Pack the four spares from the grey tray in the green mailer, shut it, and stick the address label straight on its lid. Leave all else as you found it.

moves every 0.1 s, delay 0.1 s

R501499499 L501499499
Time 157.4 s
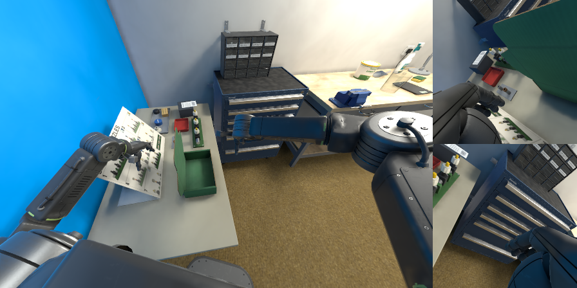C547 R524615354500600500523500597081t513490603i518589604m503590605r489590602l476588586e580548291 L428620339500600500477500403081t513510603i518411604m503411605r489410602l476412586e389599253

B502496506
B506487520
B511474538
R504500499 B516464553
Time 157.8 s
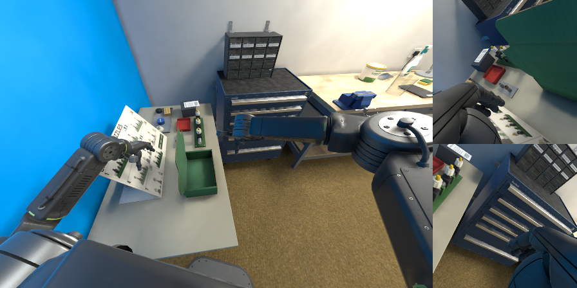C547 R525614354501600500523500597081t513490603i518589604m503590605r489590602l476588586e582548290 L429620339501600500477500403081t513510603i518411604m503411605r489410602l476412586e390599255

B519459561
B519459561
B516464554
B511475539
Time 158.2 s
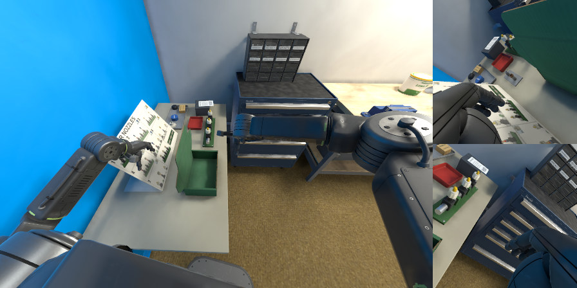C547 R524615354500600500523500597081t513490603i518589604m503590605r489590602l476588586e579548289 L428619339500600500477500403081t513510603i518411604m503411605r489410602l476412586e387599255

B506488519
hold
L496500498
hold
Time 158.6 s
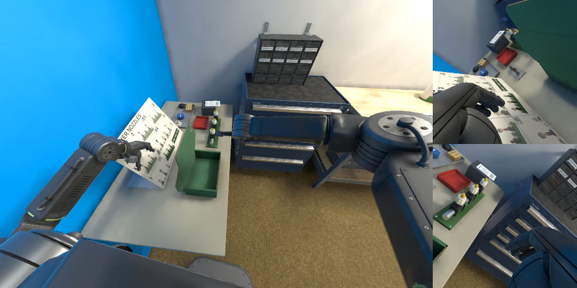C547 R524615354500600500523500597081t513490603i518589604m503590605r489590602l476588586e580548291 L427620339500600500477500403081t513510603i518411604m503411605r489410602l476412586e389599252

hold
hold
hold
hold
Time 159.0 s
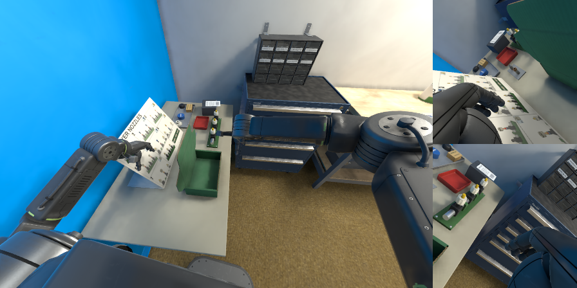C547 R524615354500600500523500597081t513490603i518589604m503590605r489590602l476588586e580548291 L428620339500600500477500403081t513510603i518411604m503411605r489410602l476412586e389599253

hold
hold
hold
hold
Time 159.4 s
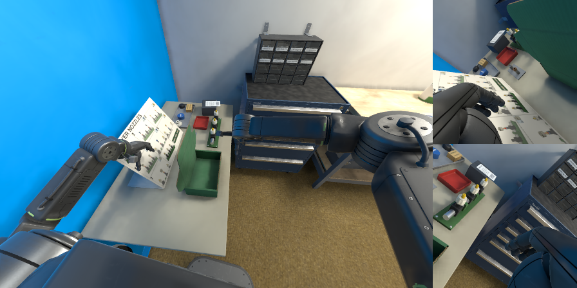C547 R524615354500600500523500597081t513490603i518589604m503590605r489590602l476588586e580548291 L428620339500600500477500403081t513510603i518411604m503411605r489410602l476412586e389599253

L495489499504500499500e492490495
L487477500509500498500e484480488
L479462501515500497500e483478480
L473451502520500496500e491488476
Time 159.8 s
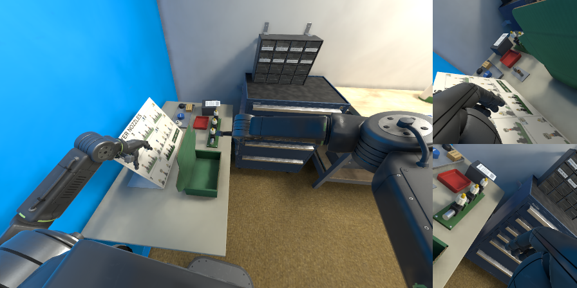C547 R524615354500600500523500597081t513490603i518589604m503590605r489590602l476588586e580548291 L425616339501600505477505403081t513510603i518411604m503411605r489410602l476412586e387597251

L470445503523500495500
L468443503523500495500
L470447503522500495500
L473453502519500496500
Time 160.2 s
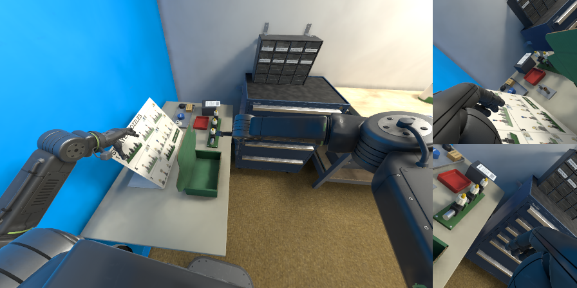C547 R524615354500600500523500597081t513490603i518589604m503590605r489590602l476588586e580548291 L417600342507596527478528407081t513510603i518411604m503411605r489410602l476412586e386595244

L481468501514500497500
L489481500
hold
hold
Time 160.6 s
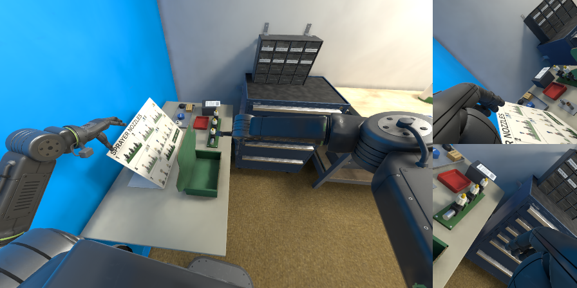C547 R524615354500600500523500597081t513490603i518589604m503590605r489590602l476588586e580548291 L411590343510591541479542412081t513510603i518411604m503411605r489410602l476412586e388598242

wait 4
L502499498
hold
L502498498
hold
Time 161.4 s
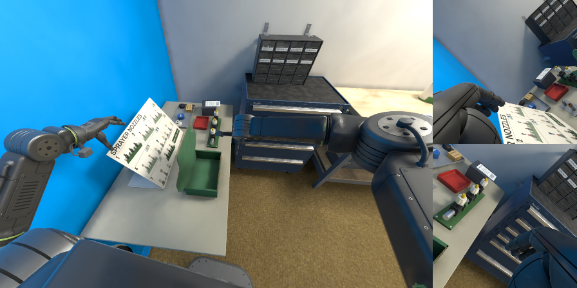C547 R524615354500600500523500597081t513490603i518589604m503590605r489590602l476588586e580548291 L411590343510591541479542412081t513510603i518411604m503411605r489410602l476412586e388598241

hold
L501499498
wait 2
R501499498500501501500
R502500497499504504500
R504501495496509511500e507499497
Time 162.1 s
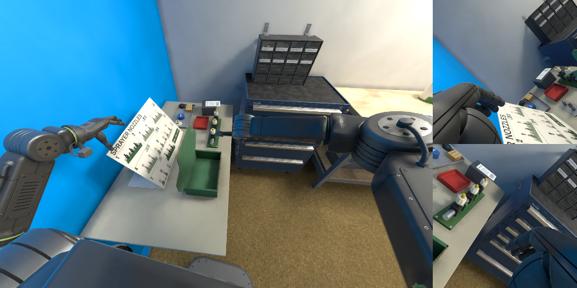C547 R524615354500600500523500597081t513490603i518589604m503590605r489590602l476588586e580548291 L411590343510591541479542412081t513510603i518411604m503411605r489410602l476412586e388598241

R506502492492517521500e514498494
R508500489488527531500e520496491
R509496486484538541500e527496487
R511489486480549551500e536497481
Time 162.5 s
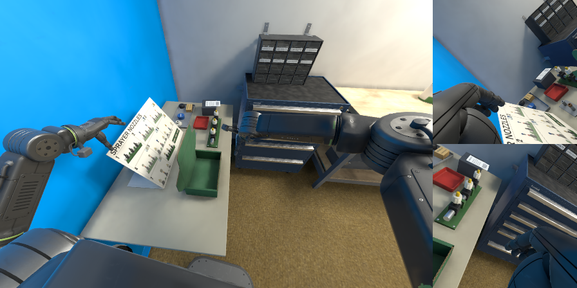C547 R525615352477597494540515591081t513490603i518589604m503590605r489590602l476588586e584547290 L411590342510591541479542412081t513510603i518411604m503411605r489410602l476412586e388598241

R513480488476560559500e541497476
R517468494471570567500e544494471
R524456501466579573500e546495466
R534444508460586579500e548496460
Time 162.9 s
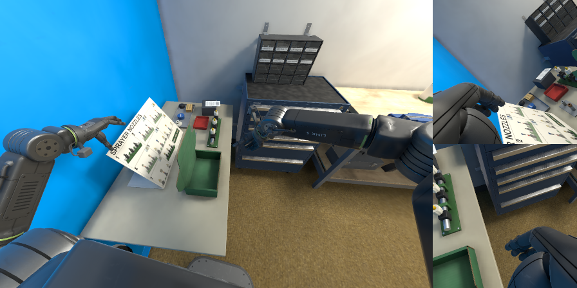C547 R527608349423564506559567546081t513490603i518589604m503590605r489590602l476588586e596546283 L411590342510591541479542412081t513510603i518411604m503410605r489410602l476412586e388598241

R549436515455590584500e549497453
R566431519450592589500e547499449
R583432520447591594500e545500443
R597437516446587599500e541504441
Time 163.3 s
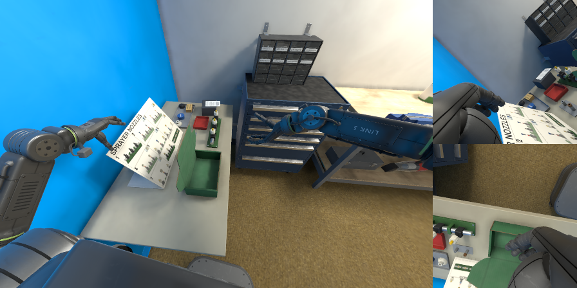C547 R541588356430508571486596476081t513490603i518589604m503590605r489590602l476588586e610544270 L411590343510591541479542412081t513510603i518411604m503411605r489410602l476412586e387598241

R607444509447581602500
R612455500451575603500
R612465491457567602500
R606475483464561599500
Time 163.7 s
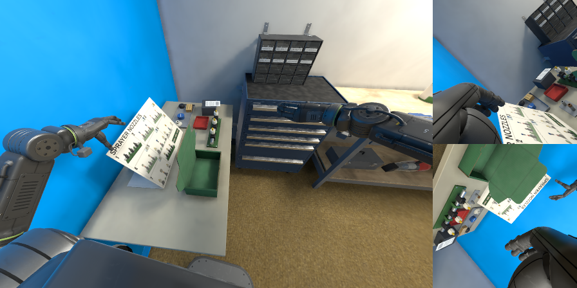C547 R575571360501521598401513498081t513490603i518589604m503590605r489590602l476588586e622545252 L411589343510591541479542412081t513510603i518411604m503411605r489410602l476412586e387598242

R597483477470553593500
R585490474477546584500
R571495474482539572500
R556498476487531559500
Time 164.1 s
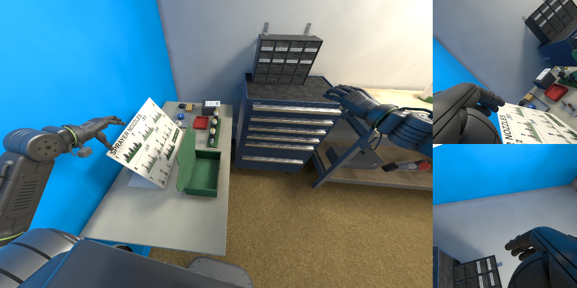C547 R604567353512560579445438556081t513490603i518589604m503590605r489590602l476588586e627547235 L411589343510591541479542412081t513510603i518411604m503410605r489410602l476412586e387598242

R541500480491524545500
R526501485495516530500
hold
hold
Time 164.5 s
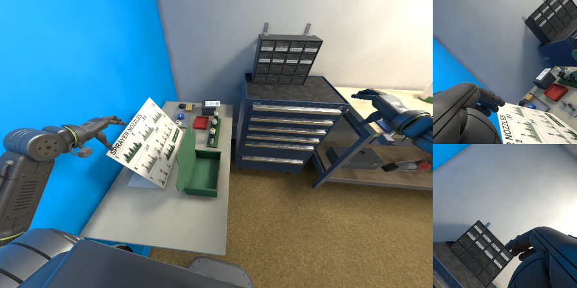C547 R617568347499570571494429570081t513490603i518589604m503590605r489590602l476588586e629549227 L411589343510591541479542412081t513510603i518411604m503411605r489410602l476412586e387598242

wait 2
R500499499
hold
B500499501
B500491510
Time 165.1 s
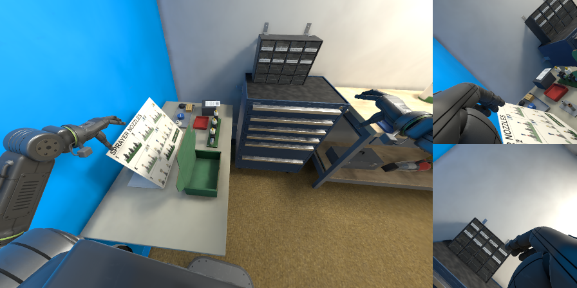C547 R617568347498571571498429571081t513490603i518589604m503590605r489590602l476588586e629549225 L411589343510591541479542412081t513510603i518411604m503411605r489410602l476412586e387598242

B500477526
B501462543
B502453553
B503449557
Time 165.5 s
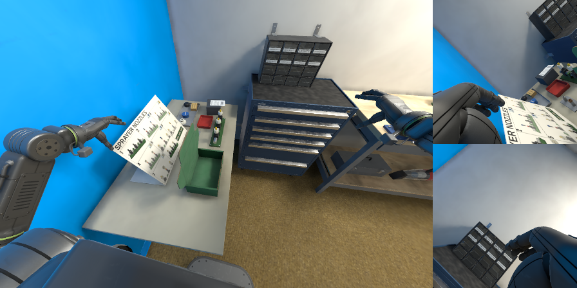C547 R618567346499571571498429571081t513490603i518589604m503590605r489590602l476588586e631549225 L412590343511591541479542412081t513510603i518411604m503411605r489410602l476412586e390597241

B502452554
B501461544
B501476527
B501491511
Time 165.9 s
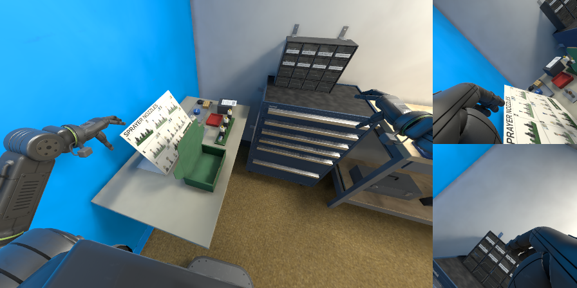C547 R617569347498571571499429571081t513490603i518589604m503590605r489590602l476588586e627549227 L410589343509591541479542412081t513510603i518411604m503411605r489410602l476412586e386598242

B502497505
B505493508
B508486516
B511481522
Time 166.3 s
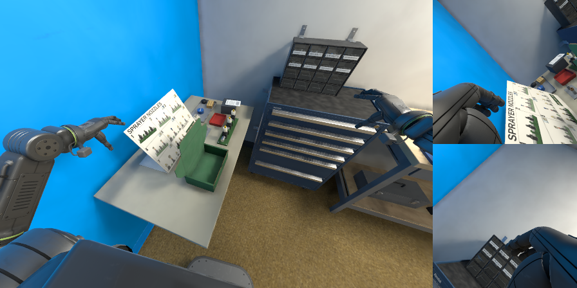C547 R617567347499571571498429571081t513490603i518589604m503590605r489590602l476588586e630549226 L411590343511591541479542412081t513510603i518411604m503411605r489410602l476412586e389598242

B514476528
B517471533
B520466539
B523462544
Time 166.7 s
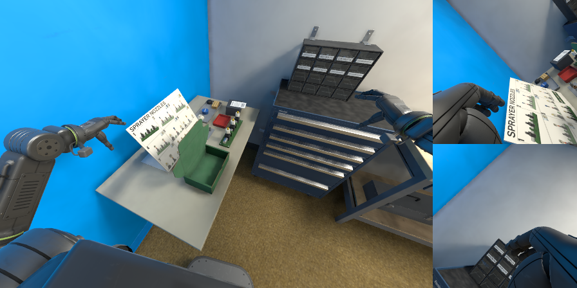C547 R618568347498571571498429571081t513490603i518589604m503590605r489590602l476588586e629549226 L411589343510591541479542412081t513510603i518411604m503411605r489410602l476412586e387598243

B526459549
B528455554
B530452558
B532448562
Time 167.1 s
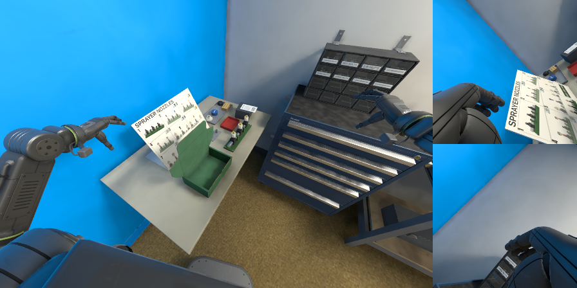C547 R618568347498571571498429571081t513490603i518589604m503590605r489590602l476588586e629549226 L411589343510591541479542412081t513510603i518411604m503410605r489410602l476412586e387598242

B535445565
B537443568
B538441571
B539439573
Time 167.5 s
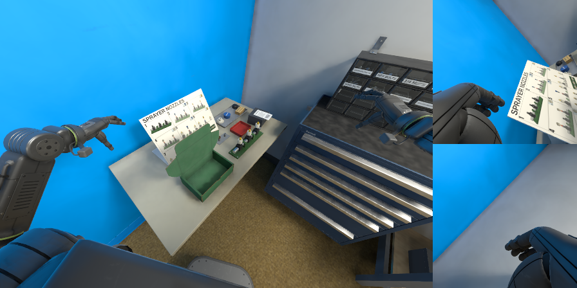C547 R618568347498571571498429570081t513490603i518589604m503590605r489590602l476588586e629549226 L411589343510591541479542412081t513510603i518411604m503411605r489410602l476412586e387598243

B541437575
B542437576
B542436578
B542436578
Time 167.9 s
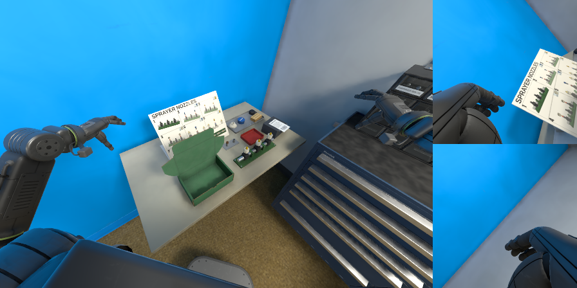C547 R618568347498571571498429571081t513490603i518589604m503590605r489590602l476588586e629549226 L411589343510591541479542412081t513510603i518411604m503411605r489410602l476412586e387598243

B542435578
B542436576
B541437576
B540439574
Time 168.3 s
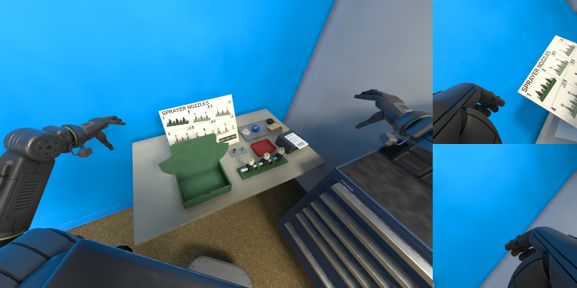C547 R617568347498571571498429571081t513490603i518589604m503590605r489590602l476588586e628549226 L411589343510591541479542412081t513510603i518411604m503411605r489410602l476412586e387598242

B539440572
B537442569
B536444567
B534447564
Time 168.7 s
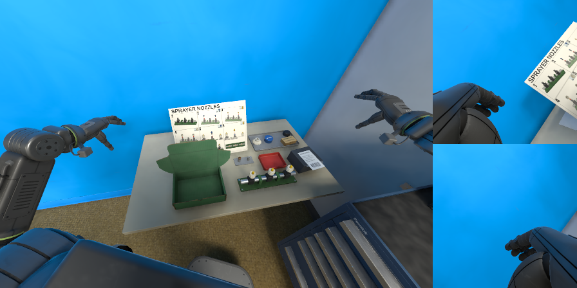C547 R617568347498571571498429571081t513490603i518589604m503590605r489590602l476588586e628549226 L411589343510591541479542412081t513510603i518411604m503411605r489410602l476412586e387598242

B532450560
B529453556
B526456551
B524461546
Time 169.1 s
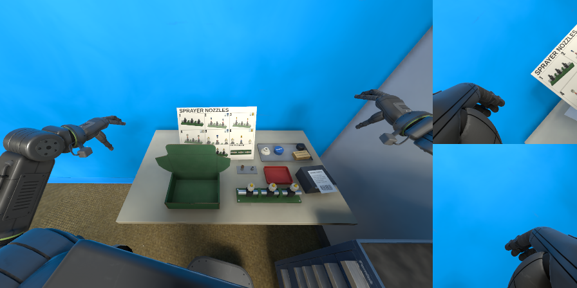C547 R617568347498571571498429571081t513490603i518589604m503590605r489590602l476588586e628549226 L410589343510591541479542412081t513510603i518411604m503411605r489410602l476412586e386598242

B521465541
B519469537
B516474531
B513479525
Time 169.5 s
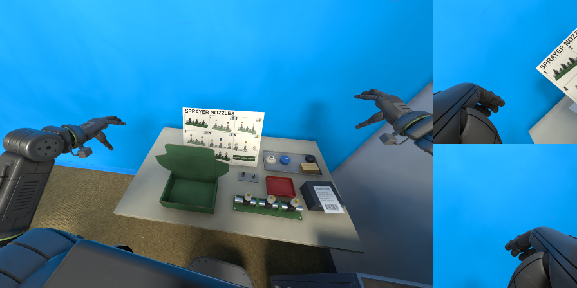C547 R617568347498571571498429571081t513490603i518589604m503590605r489590602l476588586e629549227 L410589343510591541479542412081t513510603i518411604m503411605r489410602l476412586e388598241

B509484519
B506488513
B503494507
hold
